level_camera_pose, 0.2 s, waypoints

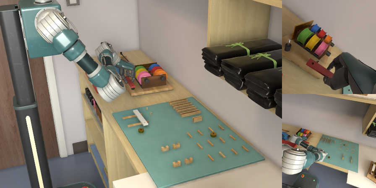R -95 739 1740, 8 100 1, 96 -8 28, 7, tips 15 32 124, 16 64 125, 6 45 63, -10 42 56, -22 42 51. Base. Camera 833, -2 43 90, 100 4 0
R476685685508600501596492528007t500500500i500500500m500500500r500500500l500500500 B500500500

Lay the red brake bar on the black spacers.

R476683697507600502596493527000t501512496i502488496r500499501
